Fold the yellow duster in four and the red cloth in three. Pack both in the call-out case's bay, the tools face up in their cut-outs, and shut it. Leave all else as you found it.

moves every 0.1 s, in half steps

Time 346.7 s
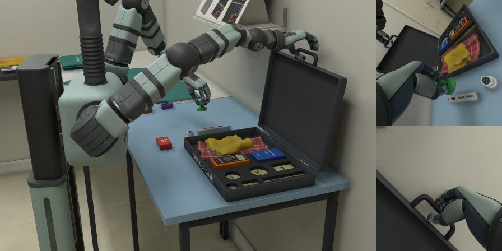C521 R594577610567571522567430523028t512519605i518560605m503560605r490560602e494567545 L510633653524597504427516566013t513474604i518450606m502448606r489455602e455539644

R478476489
R479478492
R482480491e498490487
R482478491e497490486
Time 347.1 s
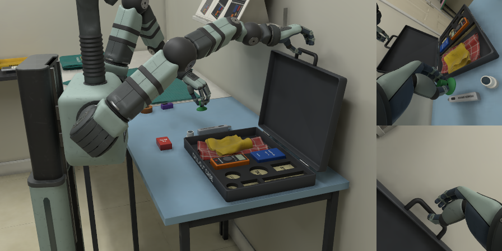C521 R590573609567571522567430523028t512519605i518560605m503560605r490560602e493562542 L510633653524597504427516566013t513474604i518450606m502448606r489455602e455539644

R482482491501500498500e494490490 Lt500490498m501503499
R484482492
R487486495
R490490497
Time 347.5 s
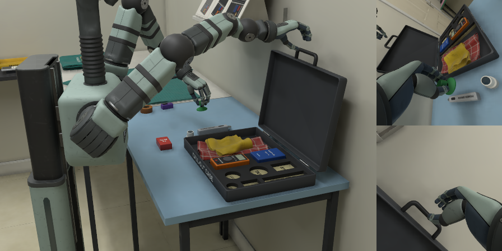C521 R587570608567570522567429522028t512519605i518560605m503560605r490560602e491560539 L510633653524597504427516566013t512474604i518450606m503448606r489455602e455539643

R493496496
hold
hold
hold
R491502483500496504500 L503498483500502500500e520502486
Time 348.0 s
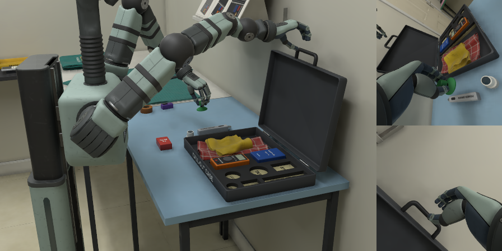C521 R587570608567571522567429522028t512519605i518560605m503560605r490560602e491559539 L510633653524597504427516566013t512474604i518450606m503448606r489455602e455539643

R486506466498492508500 L508498467500508500500e537506469
R479512445497488510500 L512498449500512500500e549510453
R473520432496484514500 L517498436500514500500e544510450
R472524430495482516500 L519498432500516500500e528508456
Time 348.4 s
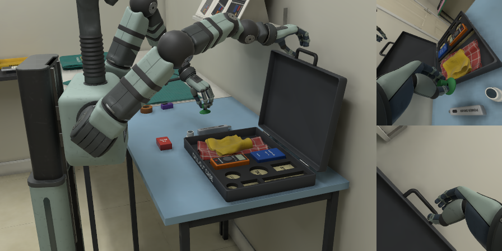C521 R583573598559576526570435530028t512519605i518560605m503560605r490560602e491555524 L513633643524597502433515572013t512474604i518450606m503448606r489455602e463540634

R472526434494482515500 L518498434500516500500
R471528436492480514500 L518498434500514500500
R473530435492480514500 L519498432498514499500
R476532435491480515500 L519500430498514499500
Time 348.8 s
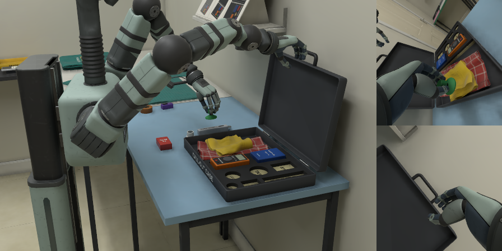C521 R577579584547583529571445544028t512519605i518560605m503560605r490560602e489555506 L518633629524597499441515579013t512474604i518450606m503448606r489455602e466541625

R478536436491478515500 L520500428501512498500
R480538439490476513500 L519500430501512498500e506504462
R481540442490476513500 L517502429500512500500
R483544443489476514500 L516504430498512499500
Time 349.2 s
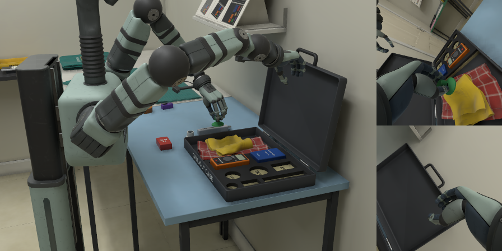C521 R573588570533590529567456560028t512519605i518560605m503560605r490560602e488558493 L523634612524597497449515585013t512474604i518450606m503448606r489455602e468542616

R483548446487474513500 L513504431498512499500e501504482
R487550448488474512500 L512504430500512500500e498500492
R486550450487474511500 L512504433500510500500e499500497
R486552450487474511500 L510508433500510500500e503502502
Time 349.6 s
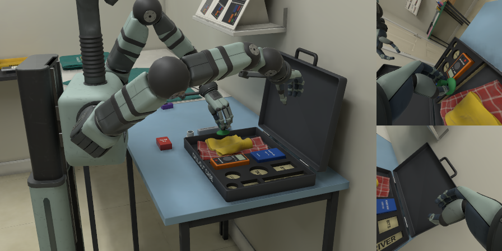C521 R569600558519595525557468576028t512519605i518560605m503560605r490560602e488563486 L526636597524597495457515589013t512474604i518450606m503448606r489455602e467543612

R487552452488474509500 L510508433498508499500e505502508
R484552453486474508500 L510508433498506499500e508504507
R484550453486474508500 L508508435e510504506
R482552452484474507500 L507510434e515506506
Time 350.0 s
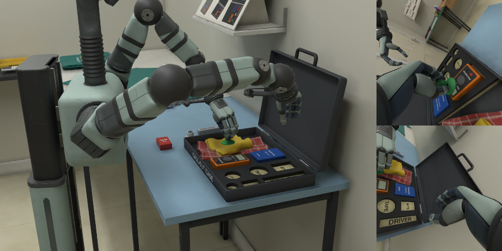C521 R566611546508598518542480589028t512519605i518560605m503560605r490560602e489566483 L528638582523597494461515591013t512474604i518450606m503448606r489455602e468543614

R482552452485474505500 L506514436e519510504
R481552454485474505500 L503518437e524516503
R481552454485474505500 L502522438e527520490
R482548459486478503500 L499524443e525520485
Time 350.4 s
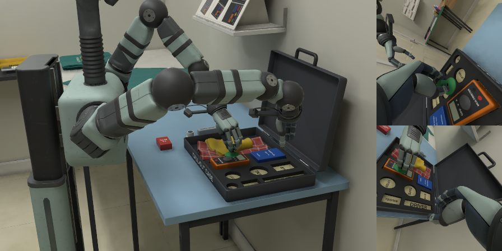C521 R563624535502600508524492597028t512519605i518560605m503560605r490560602e490568483 L530642567523597494461515591013t512474604i518450606m503448606r489455602e472546613

R485540467487482502500 L496524451e525520489
R486530477490484501500 L495518465e522518494
R490518485495488501500 L494512478e516512496
R494508494 L496504491e510508499
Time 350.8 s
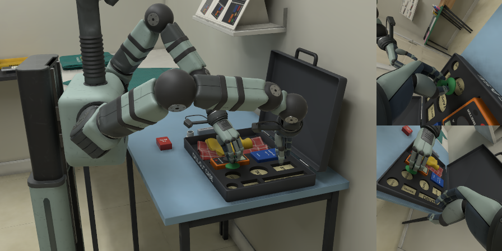C521 R560631529500600501512499599028t512519605i518560605m503560605r490560602e491568484 L529647559523597494461515591013t512474604i518450606m503448606r489455602e476549611

R496502500497500501500
hold
hold
R499498502
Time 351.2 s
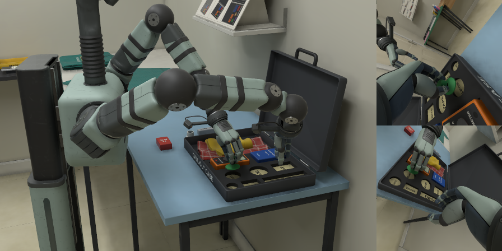C521 R560631528500600500512500599028t512519605i518560605m503560605r490560602e491568484 L529647558524597494461515591013t512474604i518450606m503448606r489455602e477549611

hold
hold
L500500504
hold
L498498503
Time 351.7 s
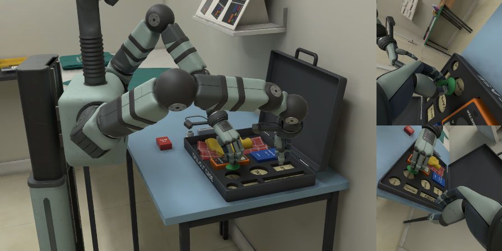C521 R560631528500600500512500599028t512519605i518560605m503560605r490560602e491568485 L530647559524597494461515591013t512474604i518450606m503448606r489455602e477549612

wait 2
L497500501t501492497i500505498m500504498
L498504499t501493498i500504499
L499508497t501494498m500503499
L499510497i500503499
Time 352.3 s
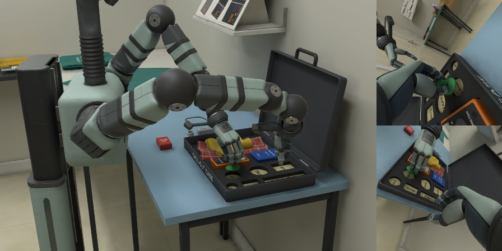C521 R560631528500600500512500599028t512519605i518560605m503560605r490560602e491568485 L530648558523597494461515591013t512475604i518450606m503448605r489455602e477550611

L498510499t501494498m500502499
L499510502e517512510
L499512502t501495499e520512517
L498512503t500495499i499503499e518512513
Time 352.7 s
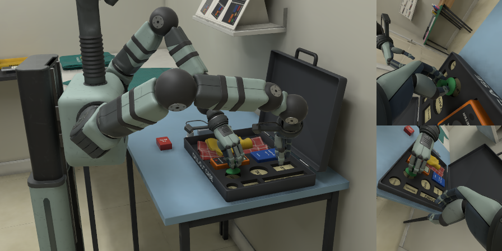C521 R560631528500600500512500599028t512519605i518560605m503560605r490560602e491568484 L530651558523597494461515591014t513475604i518450605m503448605r489455602e480552613

L498510503e512510507
L497508501e509508501
L497504501e507506500
L497504501
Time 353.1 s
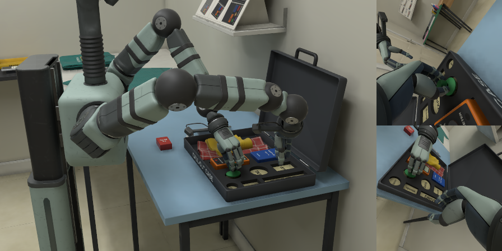C521 R560631528500600500512500599028t512519605i518560605m503560605r490560602e491568484 L530653558524597494461515591014t512476604i518450605m503448605r489455602e482553613

hold
hold
hold
L498500503
L498502503
